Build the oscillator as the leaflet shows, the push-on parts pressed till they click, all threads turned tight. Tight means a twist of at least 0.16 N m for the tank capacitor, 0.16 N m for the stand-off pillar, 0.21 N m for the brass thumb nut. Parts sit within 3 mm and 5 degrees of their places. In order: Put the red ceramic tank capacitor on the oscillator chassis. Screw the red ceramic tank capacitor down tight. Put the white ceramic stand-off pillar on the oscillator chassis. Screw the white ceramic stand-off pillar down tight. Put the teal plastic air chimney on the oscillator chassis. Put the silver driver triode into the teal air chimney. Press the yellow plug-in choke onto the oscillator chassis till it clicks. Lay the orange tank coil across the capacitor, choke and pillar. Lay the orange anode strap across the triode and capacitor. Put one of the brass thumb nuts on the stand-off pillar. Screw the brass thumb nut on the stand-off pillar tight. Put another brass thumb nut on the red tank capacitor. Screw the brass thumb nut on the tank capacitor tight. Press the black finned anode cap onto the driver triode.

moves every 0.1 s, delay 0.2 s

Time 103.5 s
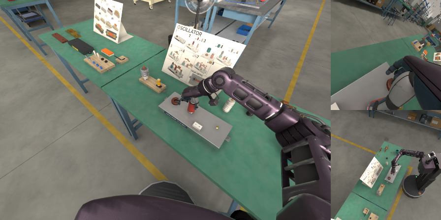C553 R532612339500600499406501535044t513501604i513578605m505537562r492534555l482533550e597576283 E511554

R529500522500497500500
R524500518500481500500e493489511
R508500506500466500500e486482519
R500500500500472500500e489484514
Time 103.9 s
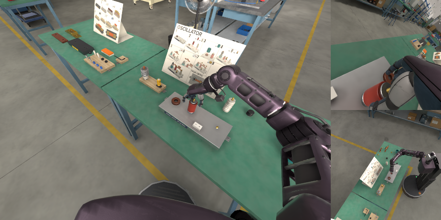C553 R539612345500600499405500531044t513501604i513578605m505537562r492534555l482533550e597576284 E511554

hold
R499499499501498500500
hold
R499500499500500500500
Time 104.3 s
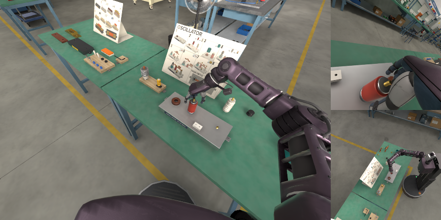C553 R540612345500600499400500501044t513501604i513578605m505537562r492534555l482533550e593570289 E511554

hold
R498500500t500505500i500494500
R498501500501501500500
R498501500501502500500i500495500e503495499
Rt499504500i500495500e504492499
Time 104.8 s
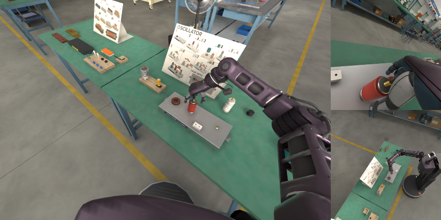C553 R540612345500600499400500501042t513502604i513576605m505537562r492534555l482533550e592570289 E511554

R499500499500502499500t499504500i500495500
Rt500504500i500495500
R499499499500502500500t500504500i500495500
R499499499500502500500t500504500i500495500
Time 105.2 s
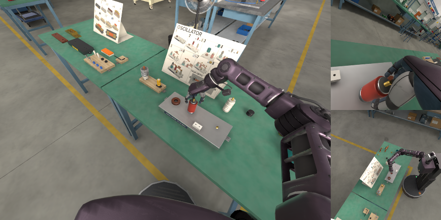C553 R540613345500600500400500503033t512507604i513569605m505537562r492534555l482533550e593568289 E511554

R499500499500502500500t500504500i500495500
R499500499500502500500t500504500i500495500
Rt500504500i500501500
R499500499500501500500t500501500i500501500
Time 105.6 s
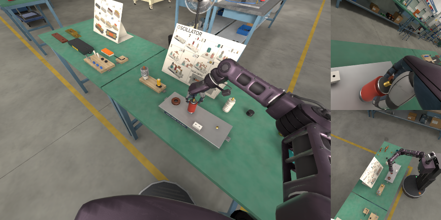C553 R540613345500600500400500506026t512512604i513564605m505537562r492534555l482533550e594568289 E511554

R499500499500502500500t501513498i502486497m500500499r500500499l500500499
Rt502526493i503472492m500500497r500500497l500500498
R499499499500505500500t503531490i504469488
R499499499500512500500t503529491i504472490m500500497l501500498
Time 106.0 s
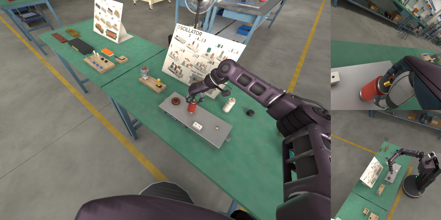C553 R540613345500600500400500509023t512514604i513563605m505537562r492534555l482533550e594568288 E511554

R499499499500521500500t503521495i503479494m500500497r500500498l501500498
R499499498501528500500t504523494i502477493r500500498
R499499499501532500500t503519496i502480495m500500497r500500498l500500498
R499499499500534500500t504523494i502477493r500500498l500500498e513493489
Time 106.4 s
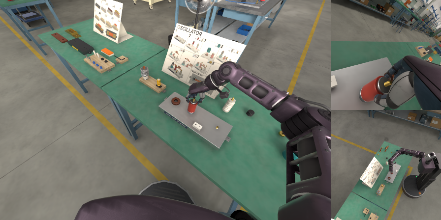C553 R540613345500600499403500525021t511515604i513562605m505537558r492534552l483533547e597568286 E511554

R499499499500535500500t505527492i503473491m500500498r500500498
R499499499500534500500t505530490i505470489m500500498r500500498l500500498
R499499499500534500500t505533488i505467487m500500498r500501498l500501498
R499499499500535500500t505535487i506466486m500501498
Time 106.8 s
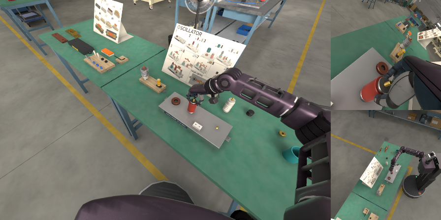C553 R540613345500600500425500566021t512516604i513562605m505537555r492534550l482533545e602566282 E511554

R499499499501535500500
R499499499501535499500t506534487r500501499l500501499
R499499500500528499500
R499499500500515500500
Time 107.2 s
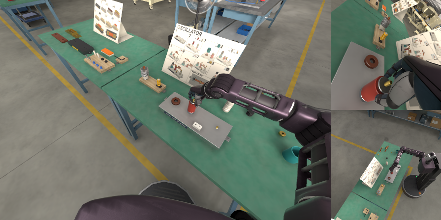C553 R540613345500600500464500593021t509516604i514562605m505538553r492535548l482534543e602568282 E511554

Rt512534487i503466485r499501500
hold
hold
R500499499500499499500t507519496i501482495
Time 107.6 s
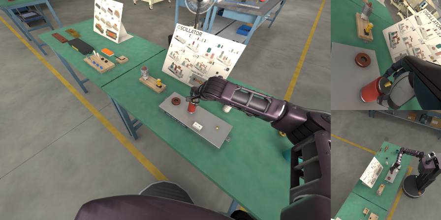C553 R540613345500600500488500599020t506517604i515561605m505538553r492536547l482535543e599570284 E511554

R500499499500497499500t499500500i501500500r501500500
R500499499499496500500t499498500i501502500
R500499499499492500500t499496499i501504500e504494498
R500499499499478500500t501490499i500508500m500499502r500499501l500500501
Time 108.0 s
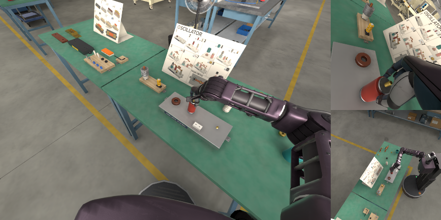C553 R540613345500600500486500599022t507515604i515562605m505538553r491536547l482535543e600569283 E511554

R499499499499462500500t503493500i498509500m500500505l500498504
R499500499500454500500t504497501i497504500m500500505r500498505l500499503
R499499500501452501500t504501501i498499500m500500505r500499504l501498503
R499499500500452501500m500499504l501499504
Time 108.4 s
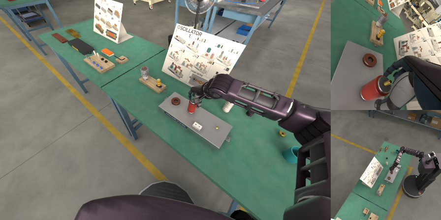C553 R540613345501600498458502591034t508508604i515570606m505537555r492535548l482534544e602567282 E511554

R498498500500451501500t502502500m500499504r499500502
R498499500500452501500
R498500499500454501500r500500502
R498499499500470501500r500500502l500500501
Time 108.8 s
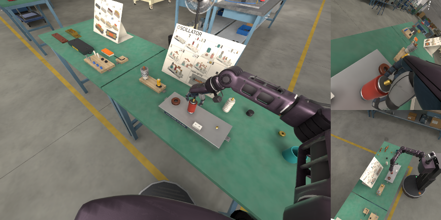C553 R540613345501600499410501544032t512509604i513570606m505537561r492534552l482532549e600566284 E511554

R498499499500488500500
Rm500500501
Rr500500501
R499500499
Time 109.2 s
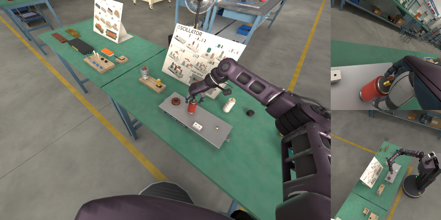C553 R540613345500600499400500502031t512510604i513570606m505537562r492534555l482532550e593568289 E511554

Rt500505500i499496500
R498501499501501499500
Rt500505500i500495500
R499500499501502500500t500504500i500495500
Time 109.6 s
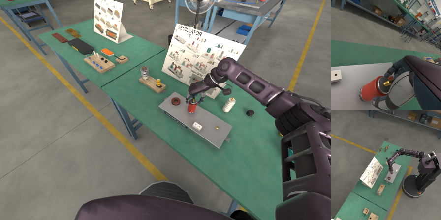C553 R540613345500600499400500502027t512512604i513568606m505536562r492534555l482532550e593567289 E511554

Rt500499500i500494500
R499500499500502500500t501505500i501494499
R499500499500502500500t502519496i503480495m500500498r500500498l500501498
Rt503532490i504470489m500500497l501500498
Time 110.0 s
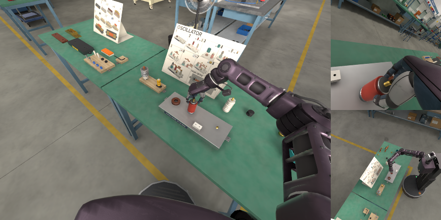C553 R540613345500600500400500504024t512514604i512564606m505536562r492534555l482532550e594568289 E511554

R499500499500501500500t503534488i504467487r500500497l501500498
R499500499500502500500t503532489i505469488m500500497l501500498
Rt503528491i505472490m500500497r500500498
R499500498500502500500t502522494i502477493r500500498l500500498
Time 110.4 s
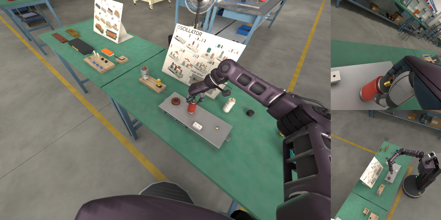C553 R540613345500600500400500506020t513516604i513562605m505536559r492534553l483533548e594568289 E511554

R499500498500503500500t502526492i502473491m500500497r500500498l500500498
R499500498500506500500t503529490i503470489r500500498
R499499499500510500500t504533488i504467487m500500498r500500498l500500498
R499499500501514500500t505529490i505471489m500500498r500500498l500501498e509496494
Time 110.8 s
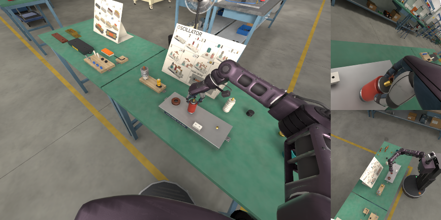C553 R540613345500600500401500511020t512517604i512562605m505537556r492534551l482533546e595568288 E511554

R499499500501514500500t507533488i505468487m500501498r500501498
R499499499500510500500t507531489i502469488
R499499499500507500500t508526492i500474491m500501499l500501499
R499500500500506500500t511529490i502471489r500501499
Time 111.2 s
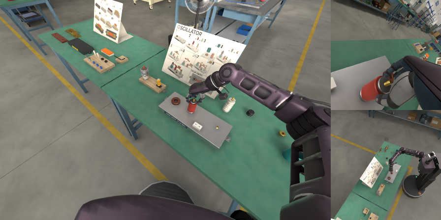C553 R540613345500600500404500528020t508517604i516562605m505537553r492534548l482534543e598566286 E511554

R499499500500506500500t512533488i504468487
R499500500500499500500t512535486i504467486l500501500
Rt513535486i505467486r499501499
hold
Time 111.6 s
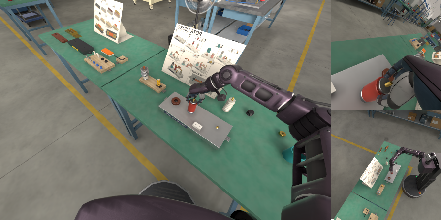C553 R540613345500600500406500534020t507517604i513562605m505538552r492535547l482535543e599566285 E511554

hold
hold
R499499499500498500500t508522494i502479494
R499497499500497500500t501504500i500496500
R499490499500498500500t500498500i500502500
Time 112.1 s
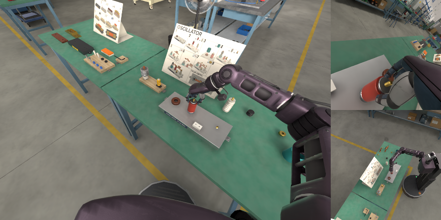C553 R540613345500600500405500531020t509517604i513562605m505538552r491536547l482535543e599566285 E511554

R499481500t500497500i500503500
R502474503499503500500t501491499i501507500m500500502r500499501l500499501
R505474508497507501500t502487500i500511500m500499505l500500502
R511478514494512502500t503491500i500508500m500500505r500500504l500499503
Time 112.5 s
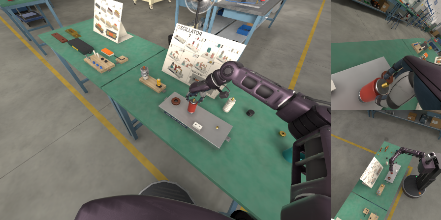C553 R540609345500600500404500528023t509515604i513564605m505538552r491536547l482535543e599565285 E511554

R517483518492515503500i499504500m500500505r500499503l501498505
R523488518491517504500t501500500m500500505r500499506
R526491516492517505500m500499504l500500502
R528494513492517505500r500500504l500500501
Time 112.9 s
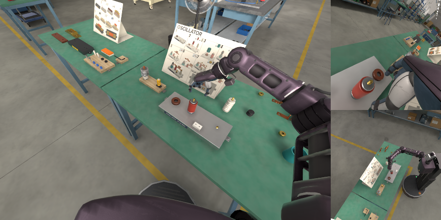C553 R544600350496600492409500542039t512504604i513574605m505537558r491535550l482534546e598561287 E511554

R529495511492517505500l500500501
R530496509493517506500r500500501l501499502e505496496
R531498507494517506500
R532499506494518507500
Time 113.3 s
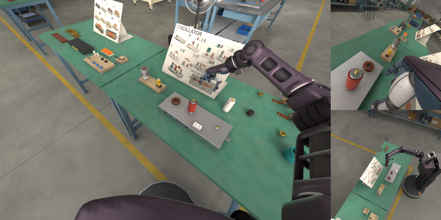C553 R556597356486597482422500563038t512504604i513574606m505536562r491534555l482533549e598560287 E511554

R531500505494517507500
R532501503494517508500
R532502502495517508500
R532503501496518508500
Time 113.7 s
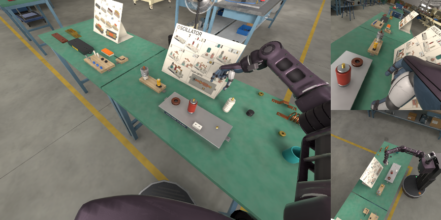C553 R569597359471593479440500580038t512504604i513574606m505536562r491534555l482532550e600560285 E511554

R532504500496517508500
R532505498496517509500
R531506497497517509500
R530508495498517509500
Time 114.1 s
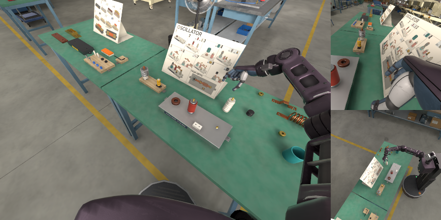C553 R582598360455587482462500593038t512504604i513574606m505536562r491534555l482532550e603562282 E511554

R530509493499517509500e513505483
R529512491499518509500e514508480
R527514489499518509500e514511477
R521516485500517509500
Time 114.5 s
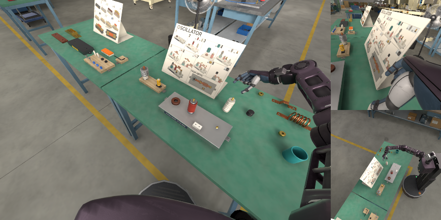C553 R595601359440580491485500599038t512504604i513574606m505536562r491534555l482532550e607564276 E511554

R514517483501515509500
R506515483501512507500
R500512486501510505500
R497506492501506503500
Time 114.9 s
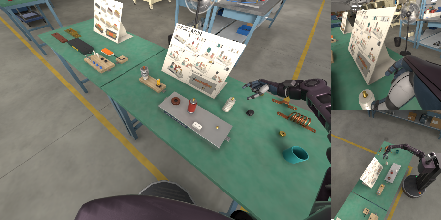C553 R604607354430571507509500600038t512504604i513574606m505536562r491534555l482532550e613569265 E511554

hold
hold
hold
R499499499
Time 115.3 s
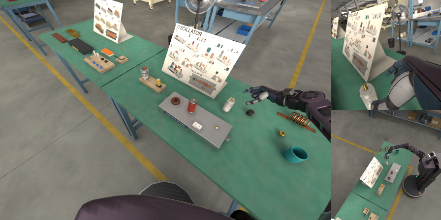C553 R604611351427567514519500598038t512504604i513574606m505536562r491534555l482532550e616571258 E511554

R498500499t501501501i500501500
R493505500t501508500i500494500l500500499
R487511502t501502500i500498500l500501500
R482516503500500501500t501511500i501490500r500500499l500500499
R480519504t500497500i500502500r500499500l500500501
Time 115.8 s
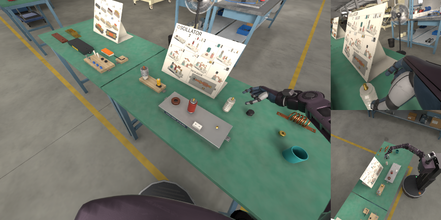C553 R603611351427567514519500598036t513506605i513573606m505536562r491534555l482532550e616571258 E511554

R480517503r500500501
R482515503r500500501
R485511502
R489509501
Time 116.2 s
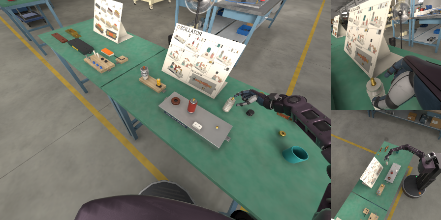C553 R596619353427566514519500598032t513508605i513571606m505536562r491533555l482533550e614575259 E511554

R494504500
hold
hold
hold
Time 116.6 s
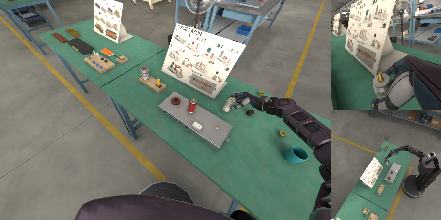C553 R592623353427566514519500598036t513506604i513573606m505536562r491534556l482533551e613578260 E511554

R499499500t500506500i500497500
R499499500500499499500
Ri500496500
Rt500504500i500496500
Rt500504500i500496500
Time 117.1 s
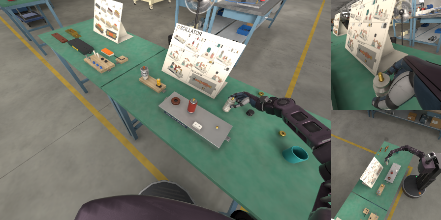C553 R592623354427567514518500598030t513511604i513570606m505536562r491534556l482533551e613578260 E511554

Ri500495500
Rt500504500i500495500
Rt500504500i500494500
Rt500504500i500499500
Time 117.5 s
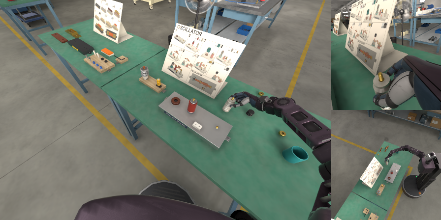C553 R592623354427567513518500598023t513514605i513565606m505536562r491534556l482533551e613578261 E511554

Rt500503499i500495499r500500499l501500499
Rt500509498i501488497m500500499r500500498l501500498
Rt501516496i502482495m500500497r500500497
Rt501518496i502482495l501500498
R499498499t501518496m500500497r500500498l501500498
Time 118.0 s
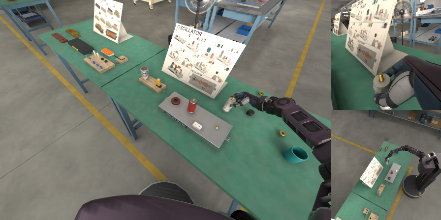C553 R592623354427567513518500598020t513516604i513562605m505536561r491534555l482533549e613578261 E511554

R499492499i502483496m500500497r500500498
R498483498r500500498l500500498
R494473492500499500500t502518496m500500497r500500498l500500498e510483491
R488468484500497500500e513479485
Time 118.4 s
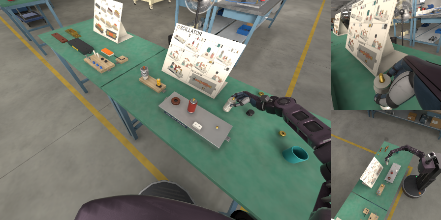C553 R591621353427567513518500598019t512517604i512561605m505537557r492534552l483533547e613577260 E511554

R481468473500495500500t503518496m500500498r500500498l500500498e515478477
R474473465500494500500e515480471
R470481459500494500500m500501498r500501498l500501498
R469488457500494500500
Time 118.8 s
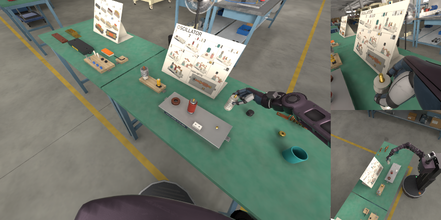C553 R586610345427567510513500599019t512517604i512561605m505537555r492533550l482533545e618570254 E511554

R469495458500494501500
R471503462499494501500
R477509470499494500500r500501499l500501500
R484511479500496500500
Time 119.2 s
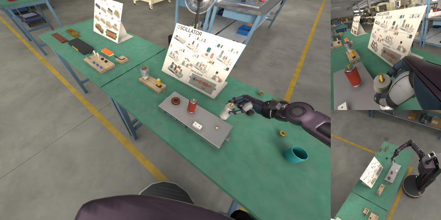C553 R574606329426567505506500600020t513517604i512561605m505538553r492534548l482534543e623563242 E511554

R491509488
R496503496
R498500499500499500500
hold
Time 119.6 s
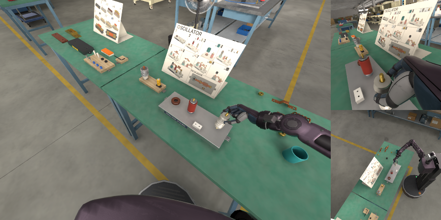C553 R569609321426567501502500600020t513517604i512561605m505538553r492535548l482535543e623563237 E511554

hold
hold
hold
hold
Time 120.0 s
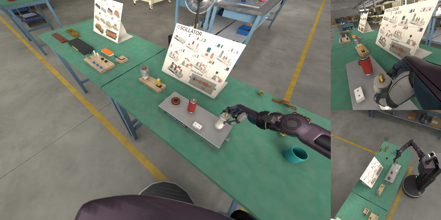C553 R569609321426567501501500600020t513517604i512561605m505538553r492535548l482535543e623563237 E511554

R498499501
hold
hold
hold
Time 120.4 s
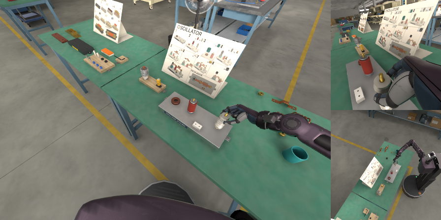C553 R568609321426567501501500600020t513517604i512561605m505538553r492535548l482535543e623563237 E511554

R498500500
R498502500500500499500
R498504500
R499505500500500498500
